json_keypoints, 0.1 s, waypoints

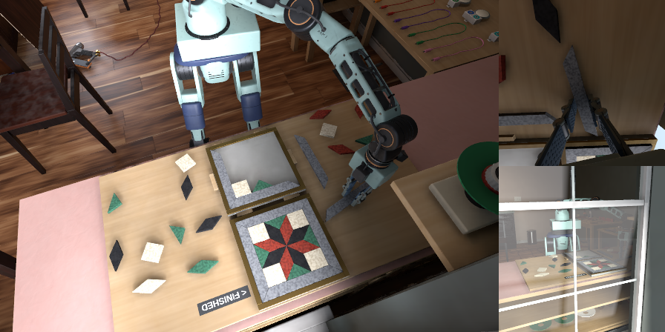R 623 345 39, 6 -12 -99, 90 43 0, 26. Base. Camera 960 16 870, -51 5 -86, 16 99 -4
{"arm": {"points": [615.8, 359.7, 157.4, 602.2, 335.3, 38.4, 644.2, 355.1, 38.6]}, "base": [0.0, 0.0, 0.000]}

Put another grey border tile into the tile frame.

{"arm": {"points": [615.7, 359.6, 172.4, 606.1, 337.0, 53.4, 640.3, 353.3, 53.6]}, "base": [0.4, -0.3, 0.000]}
